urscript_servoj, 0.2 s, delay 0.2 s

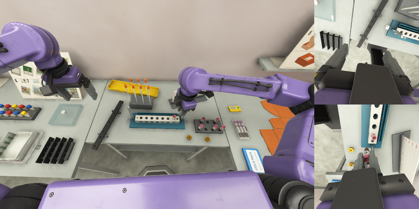R joints 101 50 82 124 -51 -105 7, 396 -136 170, 0 -1 -100, 99 17 0, 17. L joints 152 64 45 118 -27 -111 81, 415 284 291, 0 0 -100, 0 -100 0, 94. Torso joints 804. Base. Head -3 56. Camera 121 -3 648, 56 -3 -83, -5 -100 0
servoj([1.7658, 0.8654, 1.4307, 2.1712, -0.8821, -1.8343, 0.1291]) # right
rq_move(209) # right
servoj([2.6524, 1.1182, 0.7893, 2.0625, -0.4728, -1.9440, 1.4064]) # left
rq_move(0) # left
set_torso([0.804])
set_base([0.000, 0.000, 0.0000])
set_head([-0.0477, 0.9793])

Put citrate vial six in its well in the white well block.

servoj([1.6672, 0.6461, 1.3584, 1.9866, -1.0556, -1.6745, 0.3387]) # right
rq_move(223) # right
servoj([2.6542, 1.1166, 0.7902, 2.0619, -0.4687, -1.9454, 1.4077]) # left
set_torso([0.803])
set_base([0.000, 0.000, -0.0001])
set_head([-0.0474, 0.9776])
